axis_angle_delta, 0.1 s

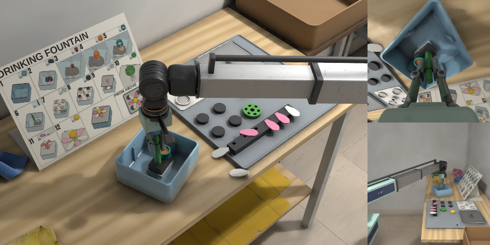R 808 -581 108, 1 1 -100, 96 -28 1, 16. Base. Camera 1320 125 1109, -45 -52 -72, -76 65 0

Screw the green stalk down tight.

position: 0.0 0.0 -0.1; rotation: 0.02 0.02 -1.00 37.5; gripper: 0.0
base: 0.0 0.0 0.0
